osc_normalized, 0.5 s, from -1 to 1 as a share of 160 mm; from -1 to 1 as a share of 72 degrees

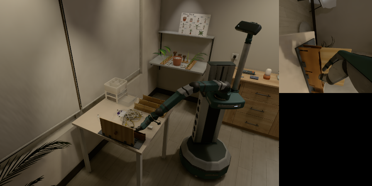R 352 -788 86, -26 -70 -67, 89 -44 11, 3, tips 15 34 125, 16 60 126, 6 44 74. Base. Camera 1568 -772 1151, -86 0 -51, 1 100 0

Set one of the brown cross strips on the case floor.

[-0.001, -0.002, -0.116, 0.002, 0.001, -0.002, 0.93, 0.000, 0.000, 0.000, 0.000, 0.000, 0.000, 0.000, 0.000, 0.000, 0.000, 0.000, 0.000]
